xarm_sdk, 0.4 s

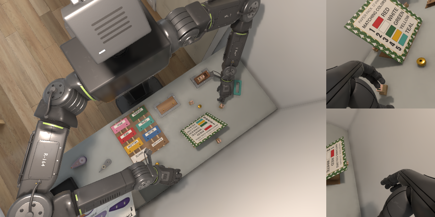R 457 -85 343, 0 0 -100, 72 69 0, 81, tips 13 -10 103, 18 89 104, 3 90 105, -11 90 102, -24 88 86. L 312 382 83, -1 0 -100, -89 45 0, 40, tips 13 -13 105, 20 -66 105, 5 -66 105, -9 -34 55, -18 -33 50. Base. Camera 326 -28 1162, -12 8 -99, 55 84 1
right.set_servo_cartesian([456.9, -85.1, 342.8, 180.0, 0.2, 133.9])
right.set_gripper_position(850)
right.move_thumb(12.5, -10.4, 103.3)
right.move_index(17.7, 89.0, 104.3)
right.move_middle(3.3, 89.6, 105.3)
right.move_ring(-10.5, 89.9, 102.2)
right.move_little(-23.7, 87.9, 85.7)
left.set_servo_cartesian([311.6, 381.8, 82.7, 179.8, -0.2, -117.0])
left.set_gripper_position(420)
left.move_thumb(12.8, -13.3, 104.5)
left.move_index(19.9, -65.6, 105.2)
left.move_middle(5.4, -65.8, 105.4)
left.move_ring(-8.5, -34.0, 55.4)
left.move_little(-18.1, -32.7, 50.3)
base.move(0.0, 0.0, 0.0)

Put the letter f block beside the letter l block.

right.set_servo_cartesian([457.2, -85.3, 342.6, 180.0, 0.1, 133.9])
right.move_thumb(12.5, -10.3, 103.3)
right.move_ring(-10.6, 89.9, 102.2)
left.set_servo_cartesian([361.7, 380.7, 74.1, 179.8, -0.1, -145.8])
left.set_gripper_position(423)
left.move_thumb(12.9, -13.3, 104.5)
left.move_index(19.8, -64.9, 105.2)
left.move_middle(5.3, -65.1, 105.3)
left.move_ring(-8.5, -34.0, 55.0)
left.move_little(-17.8, -33.1, 50.1)
base.move(0.1, 0.0, 0.0)
